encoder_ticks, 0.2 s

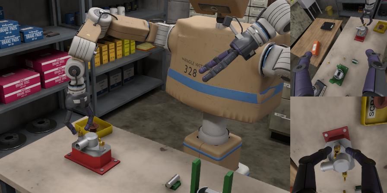R joints 111 23 -122 75 -71 23 -30, 476 -269 910, -1 1 -100, -99 14 1, 32, tips 0 -25 146, 0 24 147. L joints 135 60 -75 130 -70 18 -146, 379 191 1219, 58 -52 -62, -76 -62 -20, 126, tips 0 75 146, 0 -74 147. Torso joints 469. Base. Camera 1113 687 1526, -66 -64 -40, -70 71 1
3308,2305,665,2903,1242,2315,1706,32,0,-25,146,0,24,147,3584,2725,1190,3533,1249,2257,385,126,0,75,146,0,-74,147,469,0,0,2048

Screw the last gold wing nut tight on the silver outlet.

3327,2356,687,3008,1228,2278,1750,32,0,-25,145,0,24,147,3584,2725,1190,3533,1249,2257,385,126,0,75,146,0,-74,147,469,0,0,2048
